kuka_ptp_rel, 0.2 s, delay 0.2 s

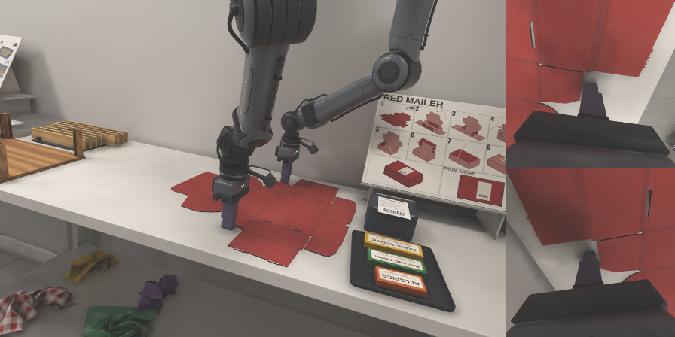R joints -2 6 -17 67 -11 -62 -11, 349 -188 12, 0 0 -100, -61 79 0, 0. L joints -39 -2 -18 88 19 -50 36, 94 141 12, 0 0 -100, -61 79 0, 0. Torso joints 759. Base. Camera -565 465 398, 83 -47 -31, -46 -88 11

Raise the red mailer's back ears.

R: PTP_REL {A1 -0.37, A2 -0.22, A3 -0.64, A4 0.53, A5 0.71, A6 -0.44, A7 0.51}
R: GRIP(0.2)
L: PTP_REL {A1 0.57, A2 -0.23, A3 -0.52, A4 -0.22, A5 0.72, A6 -0.38, A7 -0.24}
